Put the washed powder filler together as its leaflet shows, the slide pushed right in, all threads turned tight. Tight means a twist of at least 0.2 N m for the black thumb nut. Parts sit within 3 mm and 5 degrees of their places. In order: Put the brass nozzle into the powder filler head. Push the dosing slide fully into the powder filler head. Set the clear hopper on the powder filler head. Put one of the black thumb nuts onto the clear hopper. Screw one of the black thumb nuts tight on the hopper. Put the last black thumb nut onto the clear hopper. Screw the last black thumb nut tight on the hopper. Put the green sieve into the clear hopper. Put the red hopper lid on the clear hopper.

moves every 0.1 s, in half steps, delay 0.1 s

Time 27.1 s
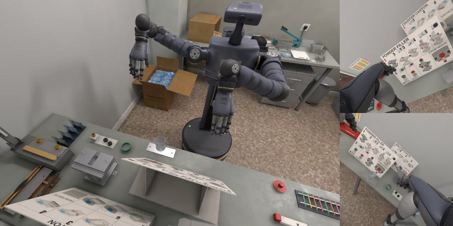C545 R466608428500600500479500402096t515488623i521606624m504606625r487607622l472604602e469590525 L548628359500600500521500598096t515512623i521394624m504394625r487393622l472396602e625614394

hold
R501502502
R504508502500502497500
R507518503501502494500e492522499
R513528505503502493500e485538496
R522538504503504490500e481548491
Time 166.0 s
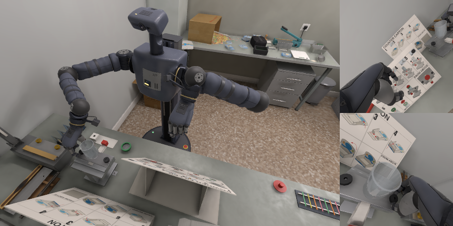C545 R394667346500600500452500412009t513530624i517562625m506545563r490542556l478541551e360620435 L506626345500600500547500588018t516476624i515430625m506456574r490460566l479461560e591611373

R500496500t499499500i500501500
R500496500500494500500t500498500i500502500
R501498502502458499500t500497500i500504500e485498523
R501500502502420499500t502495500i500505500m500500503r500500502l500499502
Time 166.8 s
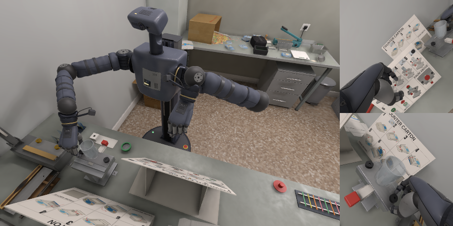C545 R395666346499600501513501401019t513523625i516569625m506544568r490540560l479539555e357619442 L506626345500600500547500588018t516476624i515430625m506456574r490460566l479461560e591611373

Rm500500504r500500502l500500502
Rr500500502
Rr500500502l500500502
Rt500506500i499495500m500500501r500500502
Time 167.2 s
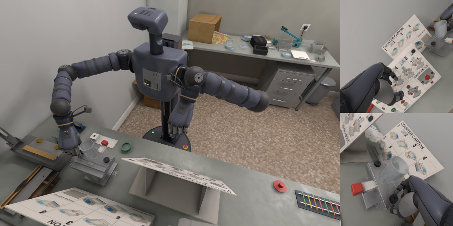C545 R395666346500600500529500404019t515523625i516570625m506543573r490540564l478539558e356621442 L506626345500600500547500588018t516476624i515430625m506456574r490460566l479461560e591611373

R500502500l501500501
R500504500t500505500i500495500
Rt500505500i500494500
Rt500502499i500497499
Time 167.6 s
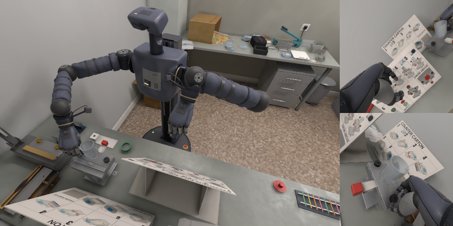C545 R395666346500600500529500404012t515528625i515566626m507543574r490540566l479539559e356621442 L506626345500600500547500588018t516476624i515430625m506456574r490460566l479461560e591611373

Rt501510497i502490497m500500498r500500499l500500499
Rt502517494i503483494m500500497r500500497l500500497
Rt502520493i503480493m500500497
Rm500500497r500500497l501500497
Rt503520494i504480493m500500497r500500497
R500500500500512500500i504479493m500500497l501501498
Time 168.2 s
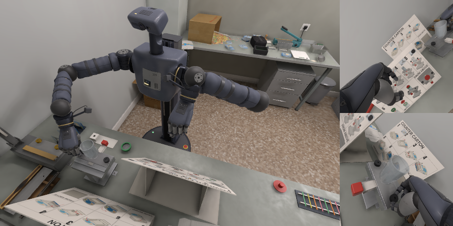C545 R395667346500600500529500404009t514530624i515564625m507543570r490540562l479540556e356621442 L506626345500600500547500588018t516476624i515430625m506456574r490460566l479461560e591611373

R501500502500544500500t503521493m500500497r500500497l500500498e502506499
R498500501500566500500i502479492m500500497l500500498
R498500501500558500500t505521493m500500497r500501497l500500498
R496500501501550502500t507521493m500500497l500501498
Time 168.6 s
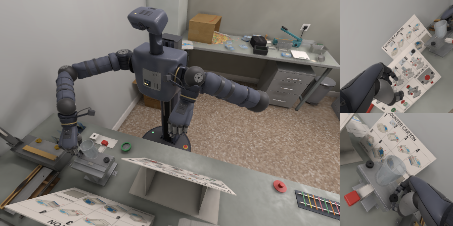C545 R394667346500600500501500400008t512531624i517563625m507544567r490540559l479540553e357621442 L506626345500600500547500588018t516476624i515430625m506456574r490460566l479461560e591611373

R496500501501564502500
R498498501500568500500t509521493m500501498r500501499l500501499
R500498500500542500500
hold
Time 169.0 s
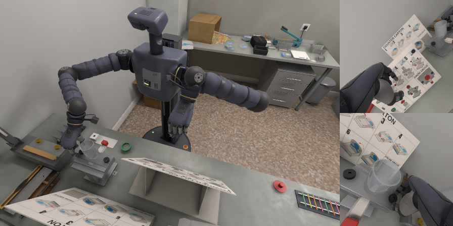C545 R394667346500600500454501411007t509531623i516562625m507544563r490541557l478541551e360621436 L506626345500600500547500588018t516476624i515430625m506456574r490460566l479461560e591611373

Rt512521493i502482494r499501499
Rt513522493
hold
Rt510520494i502486495r500501500
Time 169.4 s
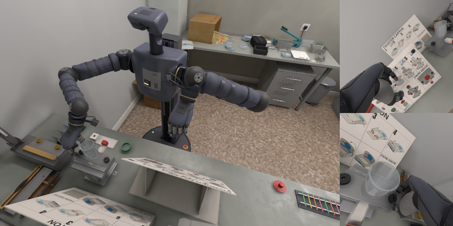C545 R393667346500600501452501412006t512531624i516560624m507544563r490542556l478541551e360621436 L506626345500600500547500588018t516476624i515430625m506456574r490460566l479461560e591611373

R509498496t503508498i501494498
R513496493t498499500i500501500r500499500 L505502497
R513496493t498497500i500502500r500499500
R512496496t500497500i500503500
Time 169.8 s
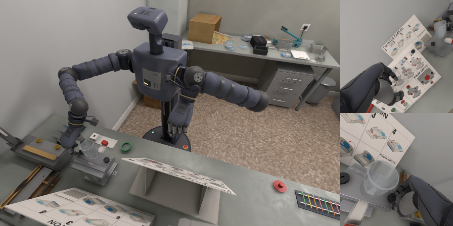C545 R393666346500600501451501413008t512530624i516561625m507544563r490542556l478541551e360621436 L506626345500600500547500588018t516476624i515430625m506456574r490460566l479461560e591611373

R510498497500470500500t501497500i500503500
R506498501500428500500t503496500i500505500m500499503r500499502l500499502e477498536 L500500500
R498500504499410498500t504496500i500505500m500499507r500499506l501498505e474492543
R494500502499412498500t503498500m500499508l500499504
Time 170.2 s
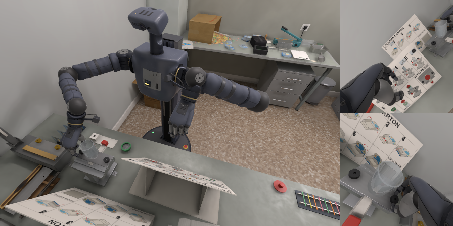C545 R396666346500600501476501403015t512525624i515566625m507544564r490541557l478541552e358620438 L506626345500600500547500588018t516476624i515430625m506456574r490460566l479461560e591611373

R497498500499422498500m499500506
R500498497499454498500m499500504r500500502l500500502
Rr500500502
R501500502m500500502r500500502
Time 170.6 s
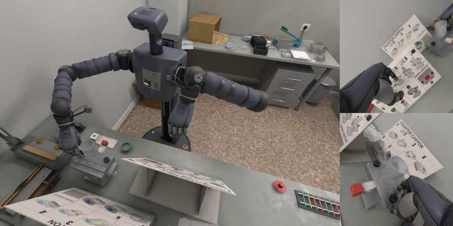C545 R395666346500600501529500404018t515523624i515570625m506543573r490540563l478540557e357622442 L506626345500600500547500588018t516476624i515430625m506456574r490460566l479461560e591611373

Ri499500500r500500502l501500502
Rt500504500i499497500r500500502l501500502
R498504501m500501501
Rt500504500i500496500r500500501
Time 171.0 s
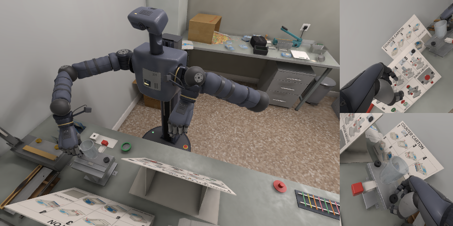C545 R395666346500600500529500404017t515524624i515570625m506543574r490540565l479539559e356622442 L506626345500600500547500588018t516476624i515430625m506456574r490460566l479461560e591611373

R500502500t500503500i500496500
Rt500503500i500496500
Rt500503500i500496500
Rt500499500i500499500
Rt501508498i502491498m500500498r500500499l500500499
Rt502517495i503483494m500500497r500500497l500500497
Rt502522493i503478492m500500497
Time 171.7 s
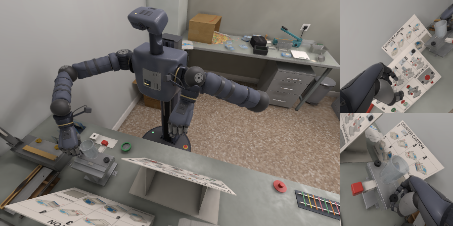C545 R395666346500600500529500404010t515530624i516565625m506544573r490540565l479539559e356622442 L506626345500600500547500588018t516476624i515430625m506456574r490460566l479461560e591611373

R501500502500508500500m500500497r500500497l501500497
R501500502500538500500m500500497r500500497
R498500501500564500500t504521493m500500497l501501498
R496500501500562500500m500500497r500500497l500501498e505484489
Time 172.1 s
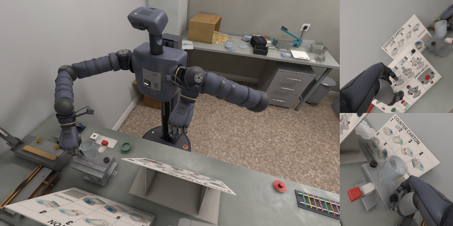C545 R395667346500600501510501401008t512531624i515564625m506544569r490540561l479540555e356621442 L506626345500600500547500588018t516476624i515430625m506456574r490460566l479461560e591611373

R493500500500550500500
R498500501500558500500t508521493m500500497r500501497l500500498
R500500500501570502500
R502500499501550502500m500500497r500501498l500501498
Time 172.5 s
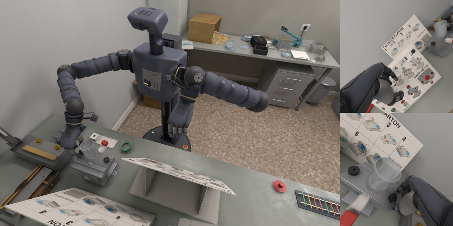C545 R394667346501600500465500406006t511532623i515562625m506544566r490541558l479540553e358619439 L506626345500600500547500588018t516476624i515430625m506456574r490460566l479461560e591611373

hold
R506498498t510520493i503485494m500501498r499501499
hold
R509498496t507515495i502489496
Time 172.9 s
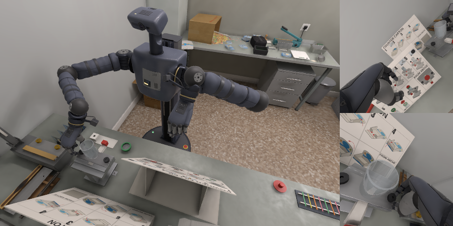C545 R393667347500600501451500413004t513533623i516559624m506545563r490542557l478541551e360618436 L505626345500600500547500588018t516476624i515430625m506456574r490460566l479461560e591611373

R511494495t501505499i500496499r501500500 L504500499
R509490496t499499500i499501500m500499501
R509486496t500498500i500502500e500490500
R508482497t501497500i500502500e502484499
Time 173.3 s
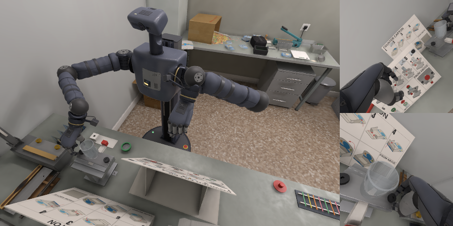C545 R393666346500600501451501413007t510531624i515562625m506544563r491542557l478542551e360618435 L506626345500600500547500588018t516476624i515430625m506456574r490460566l479461560e591611373

R504482499t502497500i500503500 L500502500
R500486500t504494500i500507500m500498503r499500503l500499504 L500500500
R499488498i500506501m500499507r499499504l500499503
R500494500500498500500t502496501i499505501m500500508r500499507l500498506
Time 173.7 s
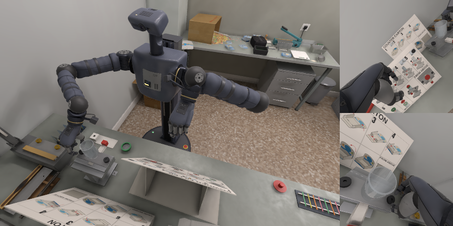C545 R394662346500600501452501412016t514524624i515569625m507542567r490541559l478541554e361615435 L506626345500600500547500588018t516476624i515430625m506456574r490460566l479461560e591611373

R503496500500484500500t501498501m500501506r500499505
R506498501500470500500i500501500m500500502r500499504l501499504
R506500501499464498500t501500500m500501502r500500502
R500500500499464498500r500500502
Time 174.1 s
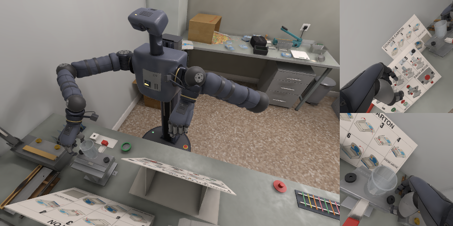C545 R395662346500600501466500406020t514522625i515571625m507543573r490540565l479539559e360616437 L506626345500600500547500588018t516476624i515430625m506456574r490460566l479461560e591611373

R497500500500464500500
R498500501500464500500
R501500502499464498500e492500516
R500498500499466498500
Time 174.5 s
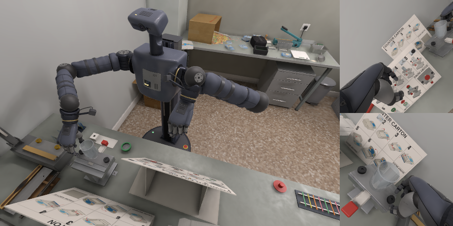C545 R395662346500600500493500400020t515523624i515571625m507544574r490540566l479539559e357618441 L506626345500600500547500588018t516476624i515430625m506456574r490460566l479461560e591611373

R500498500500466500500
R500500500500468500500
R500500500500468500500
R500500500500470500500
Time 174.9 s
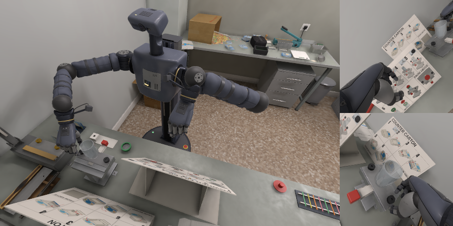C545 R395662346500600500518500402020t515523624i515571625m507544574r490540566l479539559e356618442 L506626345500600500547500588018t516476624i515430625m506456574r490460566l479461560e591612373

R500500500500482500500
hold
hold
R501508502
